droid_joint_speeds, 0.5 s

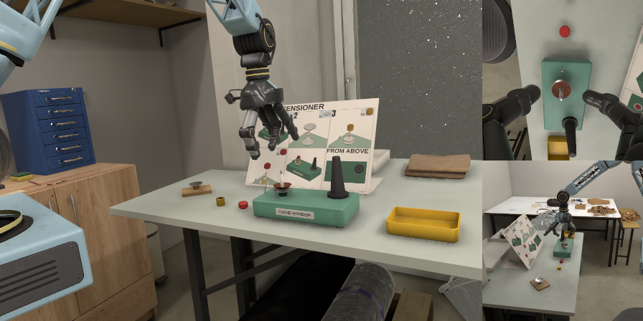R joints 16 27 26 105 -14 51 4, 691 43 173, 1 1 -100, 98 21 1, 60, tips 0 -44 171, 30 125 157, 0 39 167, -30 124 157. Torso joints 497. Camera 43 -577 321, 66 73 -19, 72 -68 -10

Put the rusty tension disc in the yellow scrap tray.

[0.08, 0.06, -0.04, -0.01, -0.03, -0.05, -0.10, 0.62, 0.000, 0.006, -0.014, 0.000, 0.001, -0.001, 0.000, 0.008, 0.001, 0.000, 0.002, -0.002, 0.001]
